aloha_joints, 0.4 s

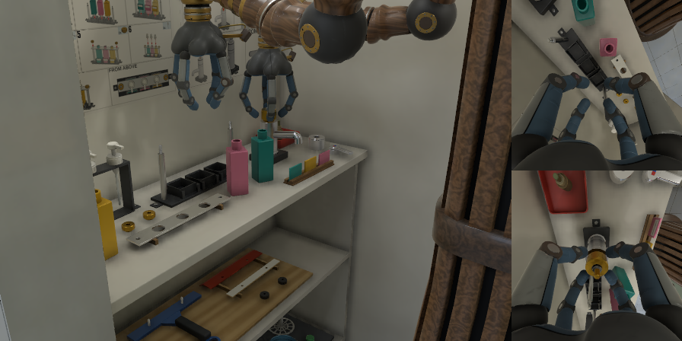R joints 45 16 -58 88 14 -97 -123, 617 -232 995, 0 0 -100, -72 69 0, 54, tips 0 -36 179, 36 0 179, 0 37 179, -37 0 179. L joints -59 17 47 97 -13 -109 21, 590 46 1085, 0 0 -100, -98 -21 0, 46, tips 0 32 179, 33 0 179, 0 -33 179, -33 -1 179. Torso joints 715. Base. Camera -252 820 1354, 61 -70 -37, -75 -66 -1
[-1.026, 0.302, 0.818, 1.697, -0.228, -1.898, 0.370, 0.23, 0.000, 0.032, 0.179, 0.033, 0.000, 0.179, 0.000, -0.033, 0.179, -0.033, -0.001, 0.179, 0.785, 0.280, -1.008, 1.544, 0.239, -1.689, -2.145, 0.28, 0.000, -0.036, 0.179, 0.036, 0.000, 0.179, 0.000, 0.037, 0.179, -0.037, 0.000, 0.179, 0.715, 0.000, 0.000, 0.000]

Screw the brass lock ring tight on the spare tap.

[-1.026, 0.301, 0.818, 1.697, -0.227, -1.898, 0.371, 0.23, 0.000, 0.032, 0.179, 0.033, 0.000, 0.179, 0.000, -0.033, 0.179, -0.033, -0.001, 0.179, 0.876, 0.336, -1.164, 1.543, 0.309, -1.674, -2.753, 0.28, 0.000, -0.036, 0.178, 0.036, 0.000, 0.178, 0.000, 0.037, 0.178, -0.037, 0.000, 0.179, 0.716, 0.000, 0.000, 0.000]
